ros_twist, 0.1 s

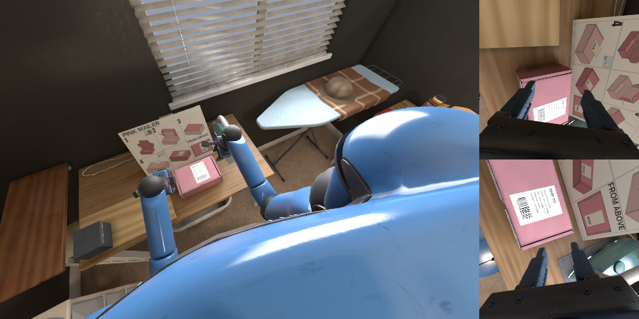R 535 -125 177, 32 25 -91, 95 -11 30, 42. L 503 129 177, 51 -5 -86, 85 -15 51, 80. Base. Camera 90 -30 861, 46 -23 -86, -44 -90 0

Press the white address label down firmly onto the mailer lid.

right_twist: {linear: {x: -0.146, y: -0.136, z: 0.064}, angular: {x: -0.44, y: -0.42, z: -0.27}}
right_gripper: {position: 0.074}
left_twist: {linear: {x: -0.089, y: 0.158, z: 0.068}, angular: {x: 0.03, y: 0.01, z: 0.03}}
left_gripper: {position: 0.080}
cmd_vel: {linear: {x: 0.000, y: 0.000}, angular: {z: 0.00}}
